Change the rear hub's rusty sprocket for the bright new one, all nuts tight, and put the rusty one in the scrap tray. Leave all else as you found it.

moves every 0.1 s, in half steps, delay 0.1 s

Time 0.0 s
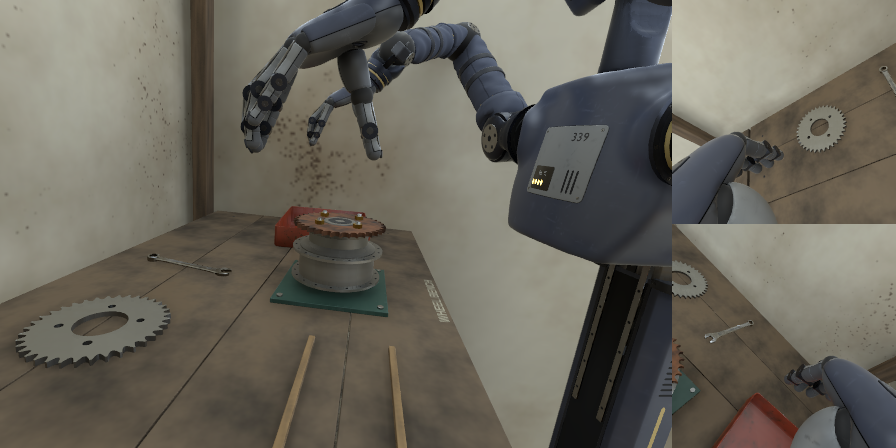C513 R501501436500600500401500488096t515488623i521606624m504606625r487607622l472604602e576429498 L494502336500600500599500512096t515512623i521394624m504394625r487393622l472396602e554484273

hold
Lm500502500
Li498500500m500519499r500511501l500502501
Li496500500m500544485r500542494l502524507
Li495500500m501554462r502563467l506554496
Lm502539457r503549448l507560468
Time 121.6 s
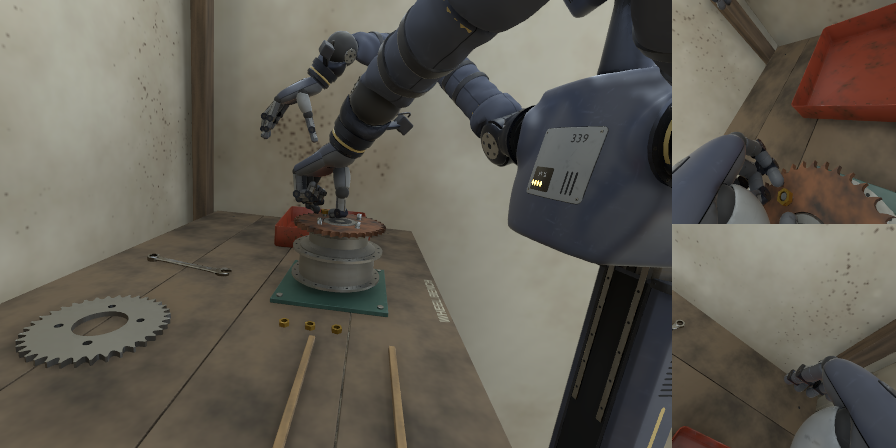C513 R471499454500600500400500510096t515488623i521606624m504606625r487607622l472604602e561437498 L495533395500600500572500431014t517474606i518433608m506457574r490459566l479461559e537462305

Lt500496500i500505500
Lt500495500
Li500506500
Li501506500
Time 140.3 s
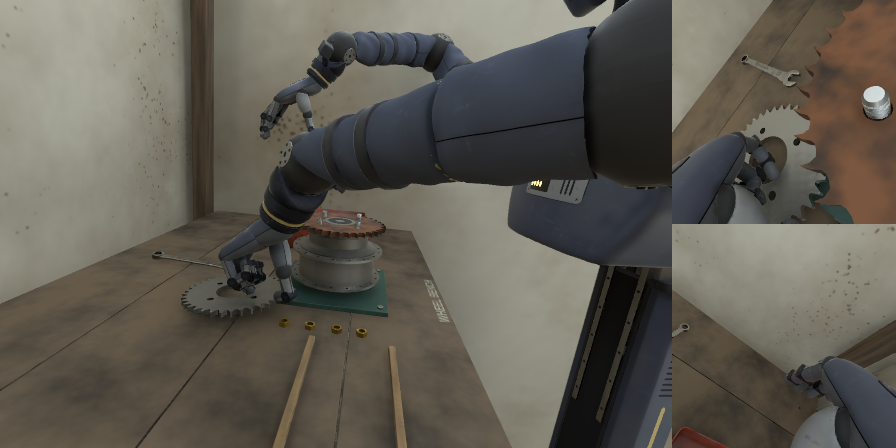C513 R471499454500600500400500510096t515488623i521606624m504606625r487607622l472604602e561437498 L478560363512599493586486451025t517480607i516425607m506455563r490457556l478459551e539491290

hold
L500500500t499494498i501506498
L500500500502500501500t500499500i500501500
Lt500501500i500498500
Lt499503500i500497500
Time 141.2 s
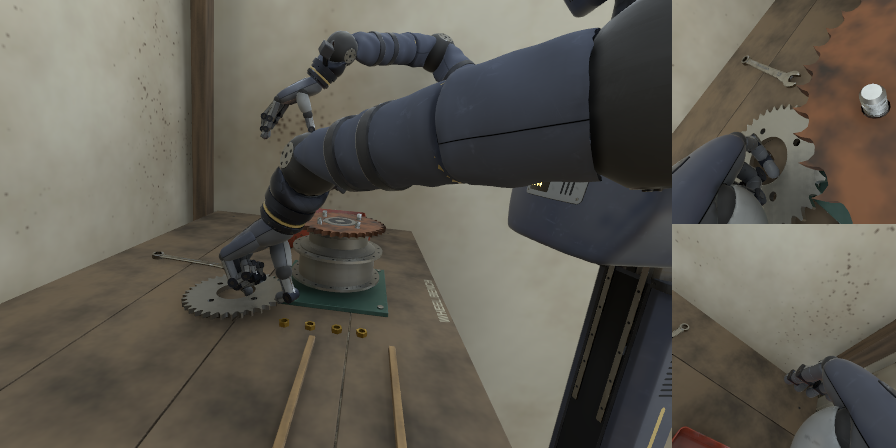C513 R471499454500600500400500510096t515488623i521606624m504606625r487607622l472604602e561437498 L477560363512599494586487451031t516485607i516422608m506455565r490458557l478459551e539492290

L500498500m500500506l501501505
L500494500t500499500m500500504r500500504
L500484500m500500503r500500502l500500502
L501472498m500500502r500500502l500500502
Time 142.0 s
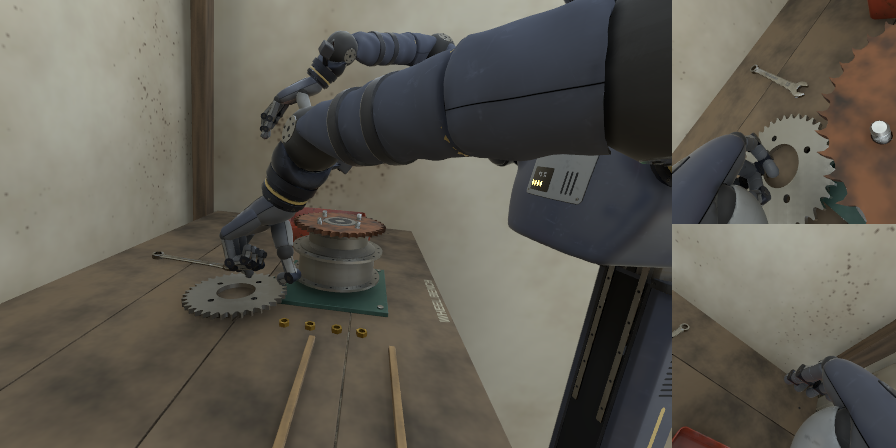C513 R471499454500600500400500510096t515488623i521606624m504606625r487607622l472604602e561438498 L478548363512599494586487451030t516484607i516422607m506457574r490459566l479461559e540485289

L500474500e501490498
Le499496502
L501500498
hold
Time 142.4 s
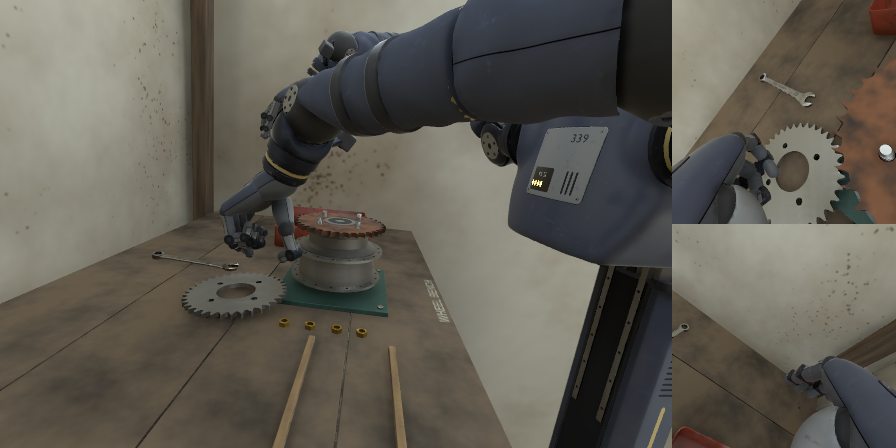C513 R471499454500600500400500510096t515488623i521606624m504606625r487607622l472604602e561438498 L478545363512599494586487451030t516484607i516422607m506457574r490460566l479461559e540484289

hold
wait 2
Lt501502504i500497506m499500505
Lt502509512i502488515m499499521
Lt500518515i505477515m499478541
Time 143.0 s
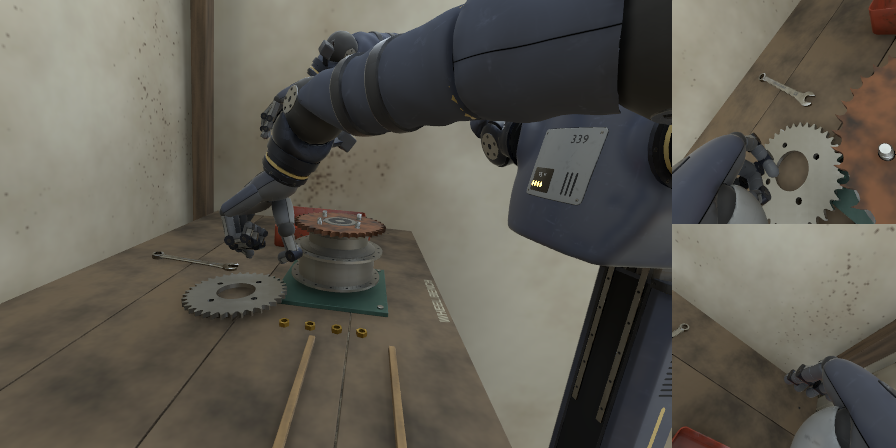C513 R471499454500600500400500510096t515488623i521606624m504606625r487607622l472604602e561438498 L478545363512599494586487451032t516485610i516419612m506457578r490460566l479461559e540483289

Lt497523510i507478508m500445543
Lt499517504i506491503m501447527
Lt501510500m501462507
Lt500504500i501499500m501483500
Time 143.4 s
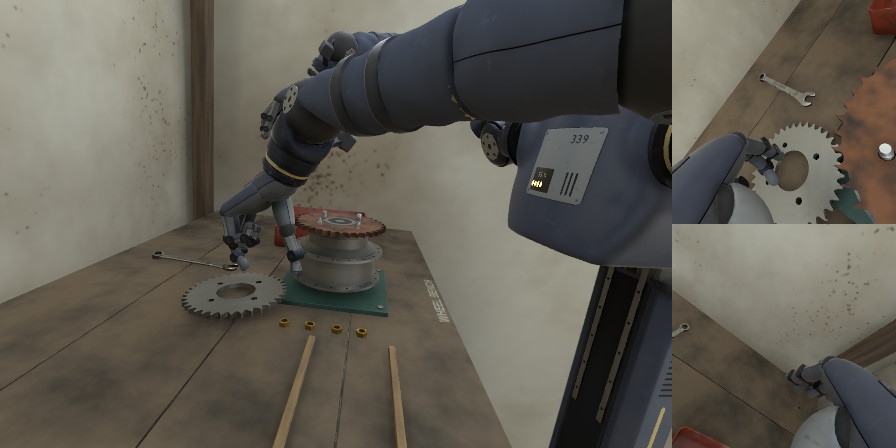C513 R471499454500600500400500510096t515488623i521606624m504606625r487607622l472604602e561438498 L478545363512599494586487451095t515510623i523395625m506405626r490460566l479461559e540483289

hold
hold
hold
Ri501500500r500495501
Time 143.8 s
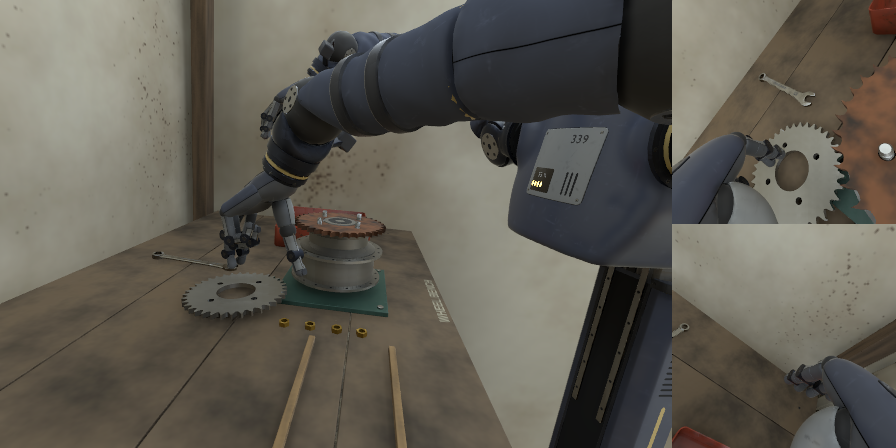C513 R471499454500600500400500510096t515488623i521606624m504606625r487607622l472604602e561438498 L478545363512599494586487451096t515512623i524394624m506394626r490460566l479461559e540483289

Rm501500500r500472499l501485506
Ri502500500m502500500r501440477l505454502
Rr502443452l507438477
Rr505469449l506455454
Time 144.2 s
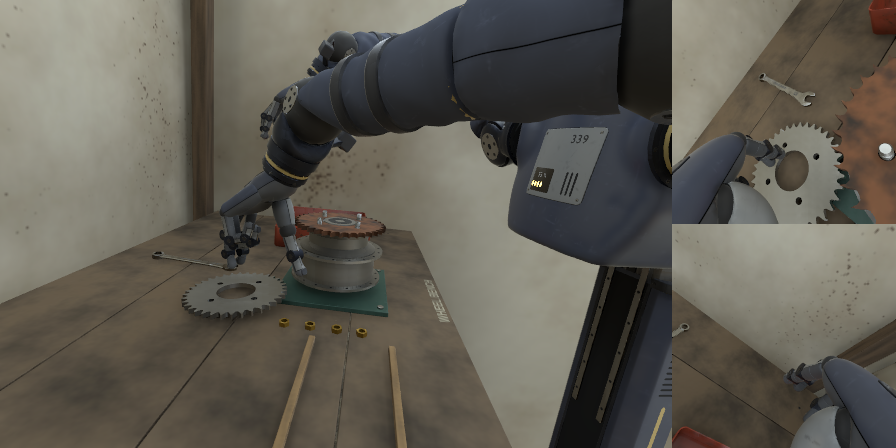C513 R471499454500600500400500510096t515488623i523605624m506606625r489546597l474555602e561438498 L478545363512599494586487451096t515512623i524394624m506394626r490460566l479461559e540483289

Rr502494470l504484459
Rr500500493
Rr500500498l501500497
Rr500500498l501500498 L500494500500498500500t500491502i500507501m500507500
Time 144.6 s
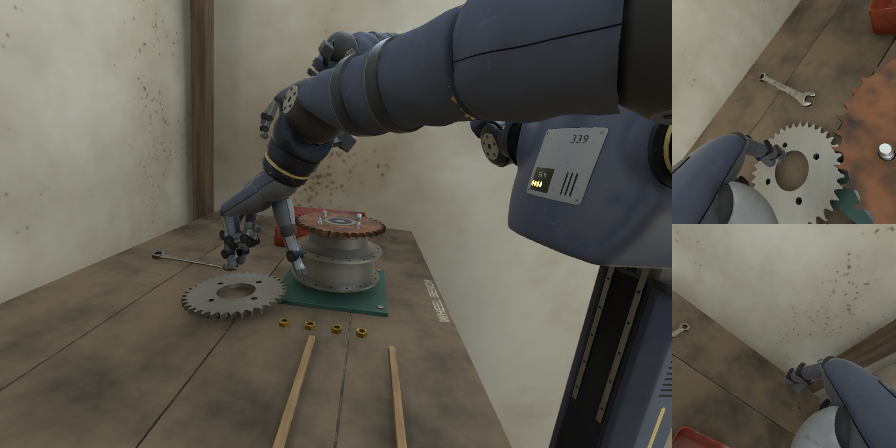C513 R471499454500600500400500510096t515488623i523606624m506606625r490540569l478539562e561438498 L478545363512599494586487451096t515512623i524394624m506394626r490460566l479461559e540483289

L500480500501490496500t500485502i500512501m500512500
L498458499504478493500i500513501m500511500
L498432499506464489500t500492500i500511500m500511500
L500416497507454488500i500509500m500511500
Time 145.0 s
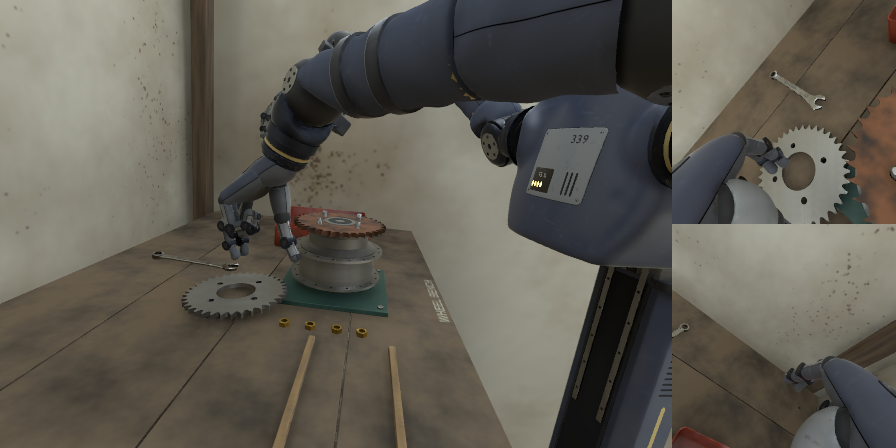C513 R471499454500600500400500510096t515488623i523606624m506606625r490540567l479539560e561438498 L478533363519598501594482470071t515496627i523411626m506409626r490460566l479461559e540479290

L501408498509450486500i500503500m500505500
L504418498508448484500t500498498i500503500m500504500e503450515
L513438500508446484500t500502500
L520460501508446484500t500494500i500506499m500507499r500500499l500500499
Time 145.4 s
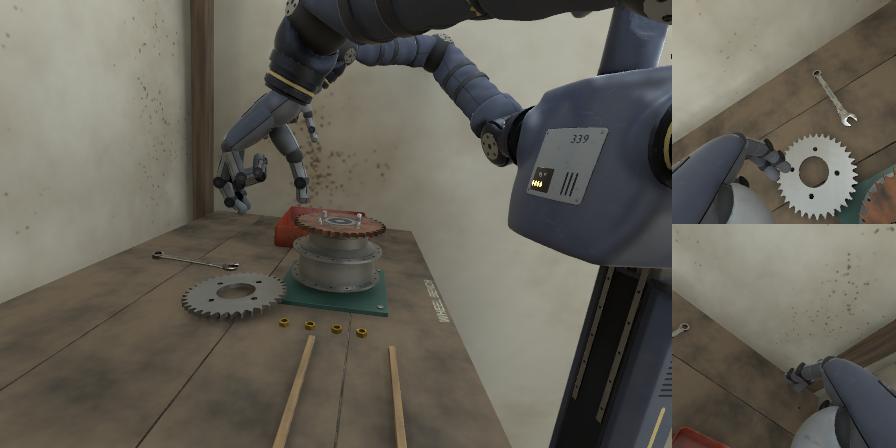C513 R471499454500600500400500510096t515488623i523606624m506606625r490540567l479539560e561438498 L480517363526595517596472507066t515496625i523416626m506415626r490460566l479461559e541469293

L526480503508446484500t500496500i500501500m500501500r500500501l500500501
L530490504510444482500t500492500i500502500m500503500r500500499l500500499
L533492504510444482500t500499500i500498500m500497500r500500501l500500501
L533494504508444484500m500498500e506482499
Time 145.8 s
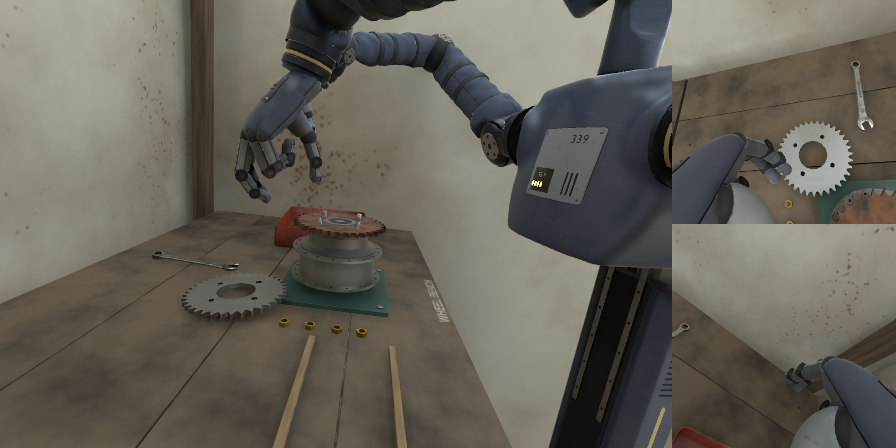C513 R471499454500600500400500510096t515488623i523606624m506606625r490540567l479539560e561438498 L486515365528590533583460539057t515489625i523417625m506417625r490460566l479461559e541467293

L533494504508444484500e506484499
L533492504508444484500e507488498
L535492505511444483500e506488499
L535492505511444483500
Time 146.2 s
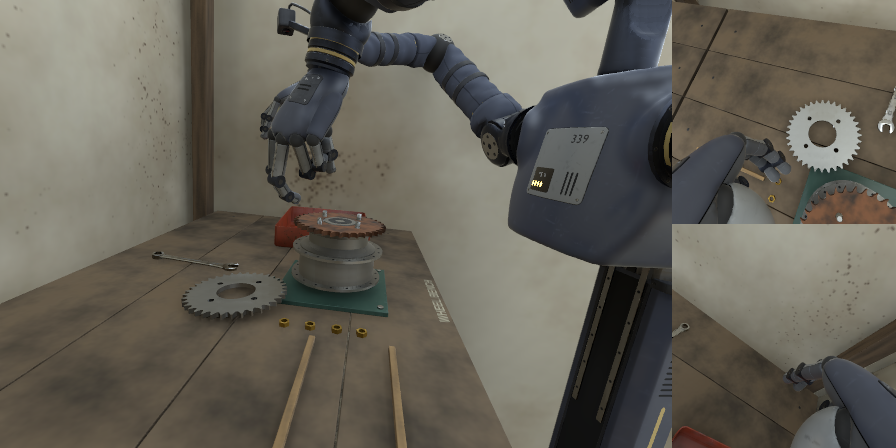C513 R471499454500600500400500510096t515488623i523606624m506606625r490540567l479539560e561438498 L493513366520584550554448566060t515491625i523416625m506415625r490460566l479461560e543463292

L535492505508446484500
L535494505508446484500
L533494507508448484500
L529494506509454486500
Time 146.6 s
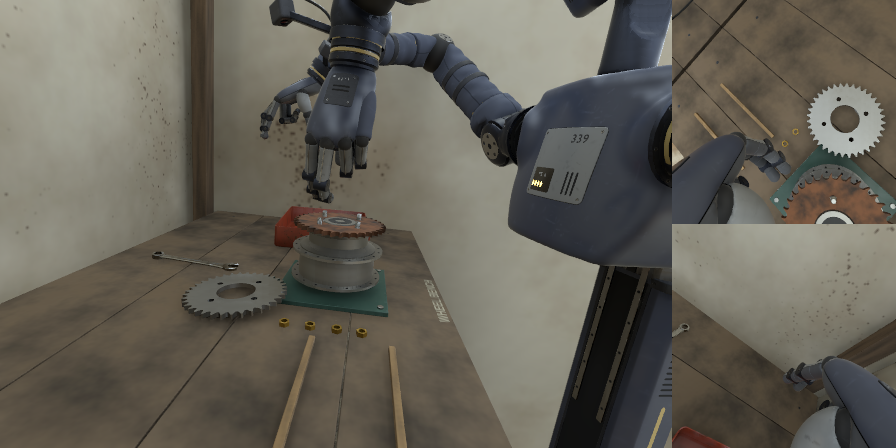C513 R471499454500600500400500510096t515488623i523606624m506606625r490540567l479539560e561438498 L501511368505578562513438577060t515491625i523416625m506415625r490460566l479461560e544462291

L520494504506466489500
L513496500504480493500
hold
L502500501
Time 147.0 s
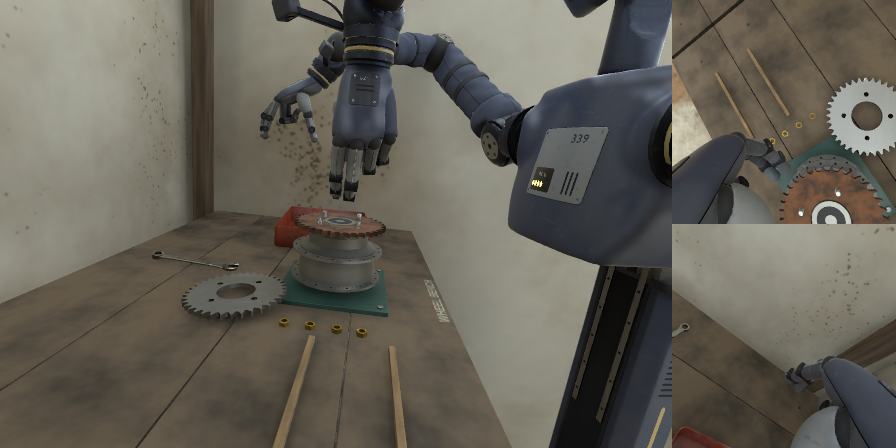C513 R471499454500600500400500510096t515488623i523606624m506606625r490540567l479539560e561438498 L503510369500577564500436577060t515491625i523416625m506415625r490460566l479461560e545461290

hold
hold
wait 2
B500500506
B500500518
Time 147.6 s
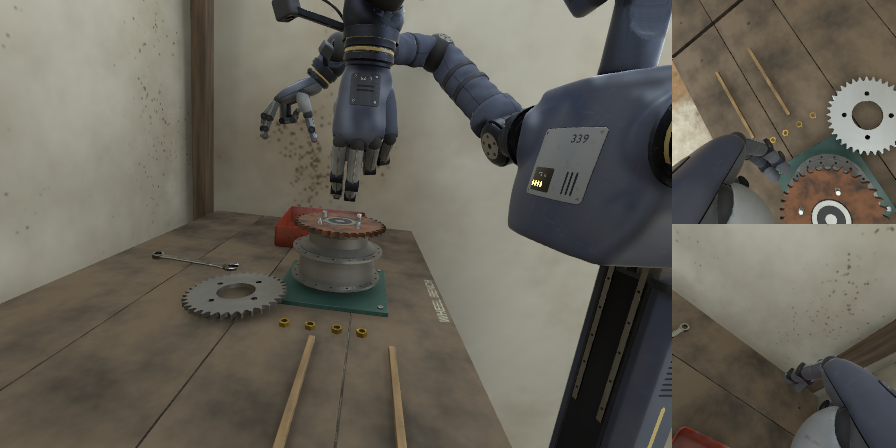C513 R470499453500600500400500508096t515488623i523606624m506606625r490540567l479539560e560438498 L503511368500577564500436577060t515491625i523416625m506415625r490460566l479461560e546461290

B500500533
R499500494 L499500494 B500500546
B500500557
R499498494 L501500496 B500500565
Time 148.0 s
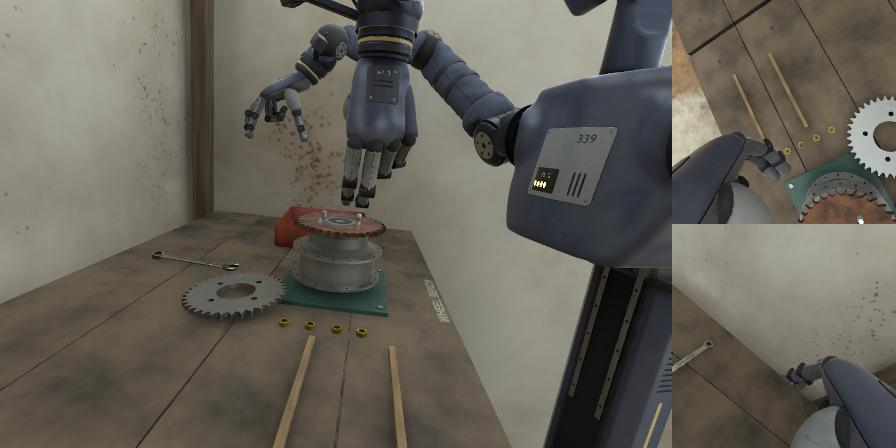C513 R463500433500600500400500496096t515488623i523606624m506606625r490540567l479539560e547437489 L507511353492577564490436576060t515491625i523416625m506415625r490460566l479461560e560461281

L503500497500498500500 B500500570
L503500500 B500500572
B500500571
B500500567
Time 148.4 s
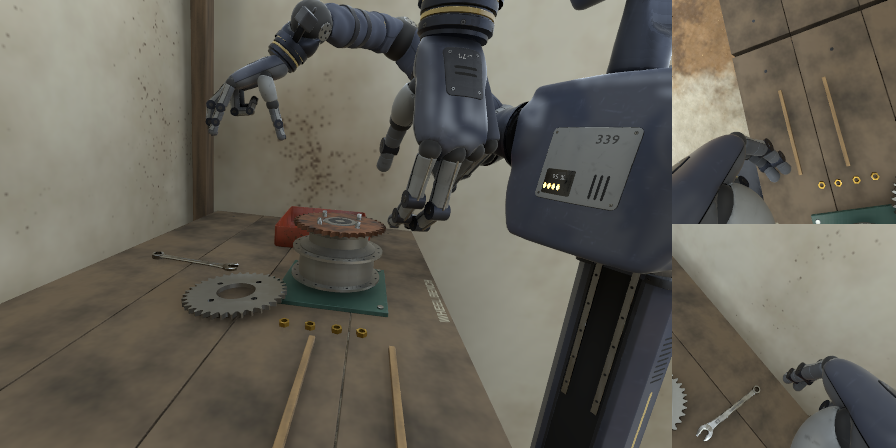C513 R458499398500600500403500474096t515488623i523606624m506606625r490540567l479539560e527437471 L518511329478577560473436572060t515491625i523416625m506415625r490460566l479461560e585461270

B500500560
B500500550
R500500503 B500500537
B500500523
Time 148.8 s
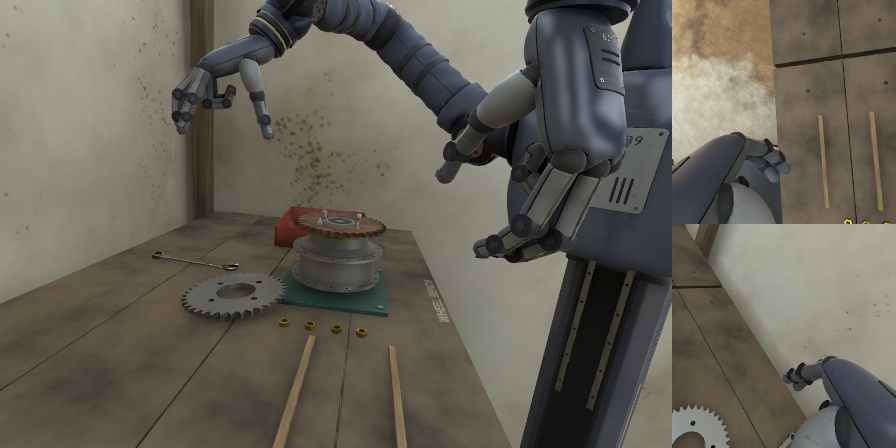C513 R459499372500600500409500460096t515488623i523606624m506606625r490540567l479539560e516437455 L529511314468577556463436567060t515491625i523416625m506415625r490460566l479461560e605461266

R499500504 L497500503 B500500509
R499500507 L496500505500502500500
hold
L499498502500500500500
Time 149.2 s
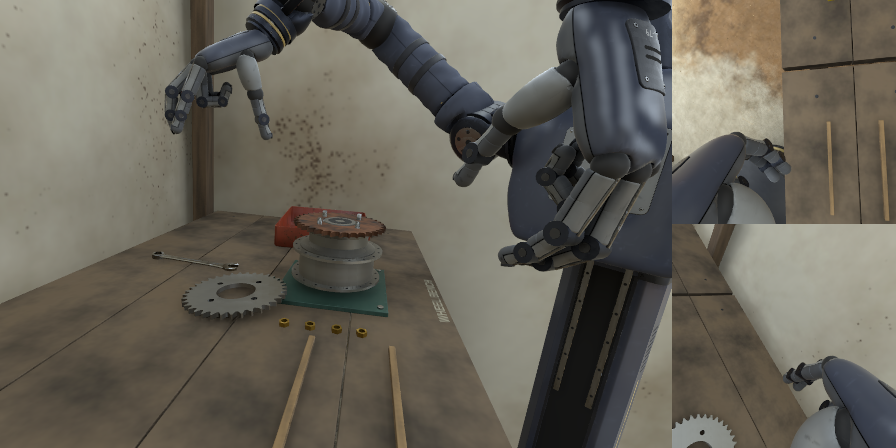C513 R460499371500600500409500458096t515488623i523606624m506606625r490540567l479539560e515438454 L530511313468577556462436566060t515491625i523416625m506415625r490460566l479461560e607462266

L501500498
hold
hold
R500500500
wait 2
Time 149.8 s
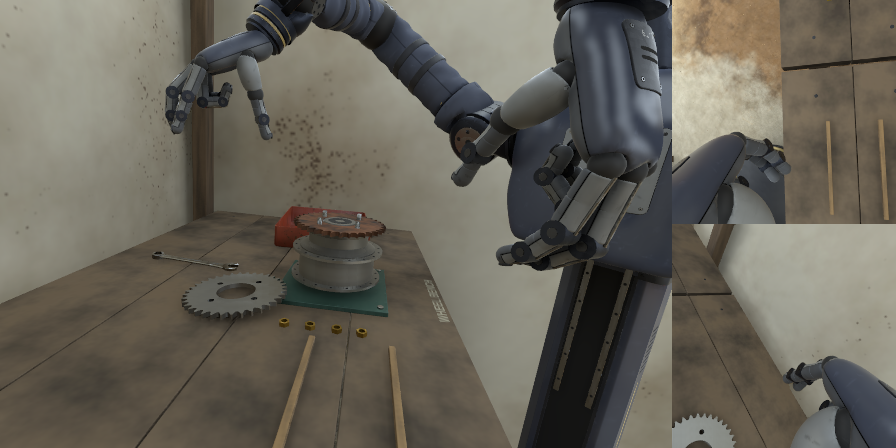C513 R460499371500600500409500458096t515488623i523606624m506606625r490540567l479539560e515438454 L530511313468576556462436566060t515491625i523416625m506415625r490460566l479461560e606462266

hold
R500498503
R498496509498504499500
R493494518496508499500
R491490526494512498500
R489488535493516496500
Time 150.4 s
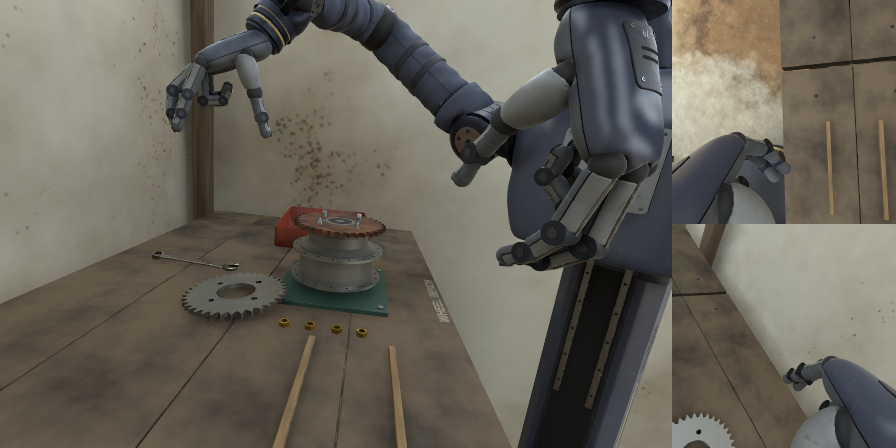C513 R459498374501600497407500463096t515488623i523606624m506606625r490540567l479539560e516438457 L530511313468576556462436566060t515491625i523416625m506415625r490460566l479461560e606462266

R486486543491520495500e516502528
R487486551489524494500e519502534
R487486557487528494500e518510541
R488488562485530493500e519516546
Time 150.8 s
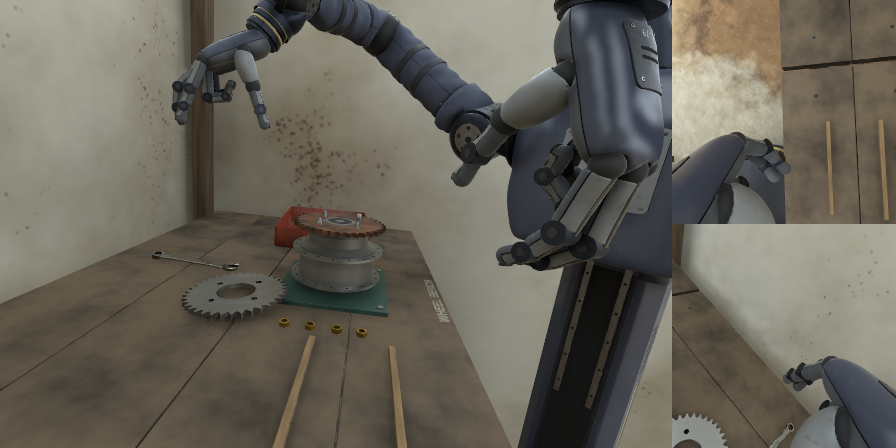C513 R455495386504599486401502483096t515488623i523606624m506606625r490540567l479539560e520440465 L530511313468576556462436566060t515491625i523416625m506415625r490460566l479461560e606462266

R489490566482530490500e520520548
R491494568479532488500e521526551
R494500567479536485500e521532551
R498506566477536484500e519536549
